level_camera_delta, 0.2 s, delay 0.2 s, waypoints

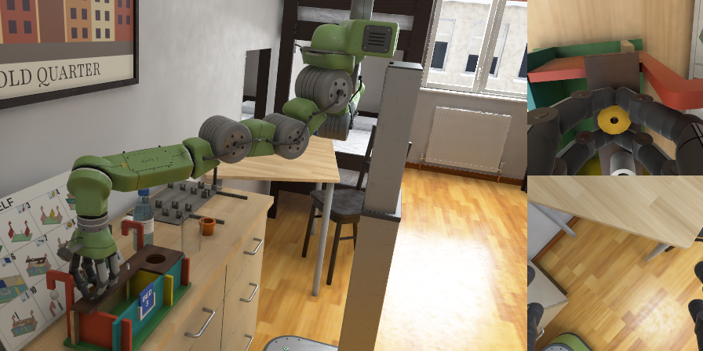R 351 461 2099, -25 90 37, 88 5 48, 126, tips 18 -74 147, 18 74 147, -18 74 147, -18 -74 147. L -311 572 847, 0 100 1, -92 -1 39, 0, tips 19 6 146, 18 -6 145, -18 -7 146, -18 5 145. Base. Camera 686, 3 32 95, 100 -9 0

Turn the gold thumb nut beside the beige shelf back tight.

R500501501500499500500t500500500i500500500m500500500r500500500 L500499500500559500500t500489495i500515493m500516492r500486493 B500500500
